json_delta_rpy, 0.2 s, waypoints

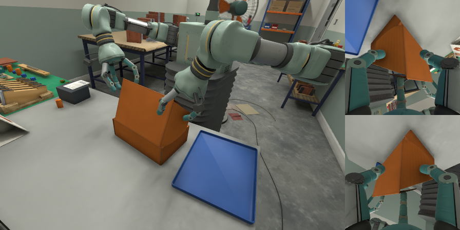R 528 -78 217, 0 46 -89, -97 -22 -12, 85, tips 0 -51 146, 44 25 147, -43 28 146. L 523 162 216, 2 -46 -89, 98 -18 11, 86, tips 0 51 147, 43 -25 146, -41 -31 146. Base. Camera 888 412 476, -69 -47 -55, -60 79 8

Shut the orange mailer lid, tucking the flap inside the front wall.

{"right": {"position": {"x": 5.5, "y": 5.1, "z": -4.3}, "rotation": {"roll": -0.8, "pitch": 2.9, "yaw": -3.0}, "grip": 0.59, "thumb": {"thumb_x": 0.0, "thumb_y": 0.6, "thumb_z": 0.0}, "index": {"index_x": 0.6, "index_y": 0.2, "index_z": 0.0}, "middle": {"middle_x": 2.0, "middle_y": -1.3, "middle_z": 0.0}}, "left": {"position": {"x": 5.5, "y": -5.1, "z": -3.4}, "rotation": {"roll": 0.4, "pitch": 3.1, "yaw": 3.0}, "grip": 0.59, "thumb": {"thumb_x": 0.0, "thumb_y": 0.2, "thumb_z": 0.0}, "index": {"index_x": 0.3, "index_y": -0.3, "index_z": 0.0}, "middle": {"middle_x": 3.3, "middle_y": 0.0, "middle_z": 0.1}}, "base": {"forward": 0.1, "left": -0.2, "turn_left": 0.0}}
